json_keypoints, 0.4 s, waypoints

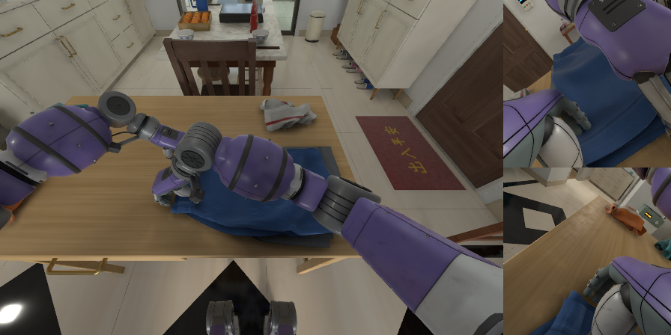R 384 189 779, 0 -5 -100, 0 100 -5, 61, tips 15 9 124, 21 85 125, 4 85 125, -13 85 121. L 506 190 779, 0 -8 -100, 0 100 -8, 61, tips 15 -9 124, 21 -84 126, 4 -85 126, -13 -85 122. Base. Head 0 54. Camera 182 0 1215, 58 0 -81, 0 -100 0
{"right": {"points": [383.2, 194.2, 899.1, 383.7, 148.1, 781.1, 383.7, 229.2, 777.3], "thumb": [14.6, 8.7, 124.3], "index": [21.5, 84.9, 125.2], "middle": [3.8, 84.9, 125.2], "ring": [-12.6, 85.4, 121.1]}, "left": {"points": [506.2, 199.6, 898.9, 506.0, 230.6, 776.1, 506.2, 149.9, 782.5], "thumb": [14.6, -8.7, 124.5], "index": [21.3, -84.5, 125.7], "middle": [3.7, -85.0, 125.5], "ring": [-12.6, -85.4, 121.7]}, "base": [0.0, 0.0, 0.000], "head": [0.000, 0.951]}

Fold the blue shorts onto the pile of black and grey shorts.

{"right": {"points": [382.9, 194.6, 890.4, 383.4, 147.2, 772.9, 383.4, 228.7, 768.3], "thumb": [14.6, 8.4, 124.3], "index": [21.4, 85.1, 125.2], "middle": [3.8, 85.5, 125.2], "ring": [-12.5, 85.6, 121.1]}, "left": {"points": [506.3, 198.3, 891.2, 506.2, 230.7, 768.7, 506.3, 149.5, 774.3], "thumb": [14.7, -8.4, 124.5], "index": [21.3, -84.7, 125.7], "middle": [3.7, -85.2, 125.6], "ring": [-12.6, -86.0, 121.7]}, "base": [-0.4, 0.8, 0.000], "head": [-0.008, 0.951]}
